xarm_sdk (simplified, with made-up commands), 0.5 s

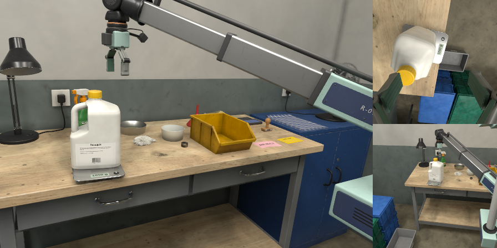R 709 623 357, 0 0 -100, -98 -18 0, 96. Base. Camera -267 886 481, 84 -46 -27, -46 -88 6
arm.set_servo_cartesian([709.0, 622.6, 357.5, -179.9, 0.0, -79.7])
arm.set_gripper_position(850)
base.move(0.0, 0.0, 0.0)

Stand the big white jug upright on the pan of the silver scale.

finish()
